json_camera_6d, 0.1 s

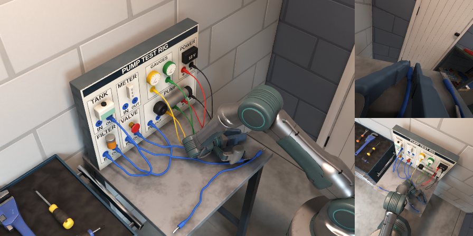R 266 74 1553, 82 -12 56, 53 52 -66, 13. Base. Camera 2057, 0 -70 -71
{"arm": {"position": [0.266, 0.074, 1.553], "rotation": [0.211, -0.843, -0.494, 0.534, 0.523, -0.664], "gripper": 0.013}, "base": [0.000, 0.000, 0.000]}

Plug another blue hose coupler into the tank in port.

{"arm": {"position": [0.265, 0.070, 1.545], "rotation": [0.207, -0.849, -0.485, 0.541, 0.513, -0.666], "gripper": 0.000}, "base": [0.000, 0.000, 0.000]}
